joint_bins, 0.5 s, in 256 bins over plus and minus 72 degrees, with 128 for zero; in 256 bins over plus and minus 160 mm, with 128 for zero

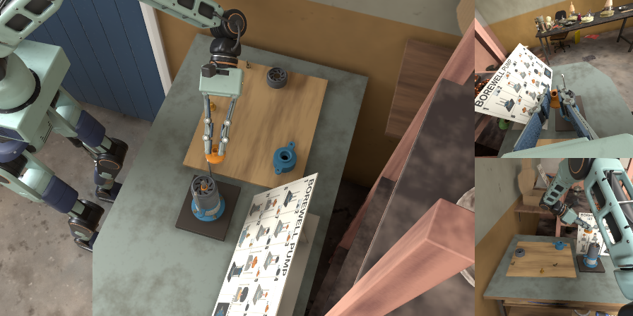R joints -19 45 0 83 -58 79 -50, 600 -51 1078, 10 -85 -52, -99 -11 0, 18. Torso joints 414. Base. Camera 799 -537 2054, -13 43 -89, 97 25 -2

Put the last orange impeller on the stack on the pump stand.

135 128 125 129 133 129 129 22 128 128 128 128
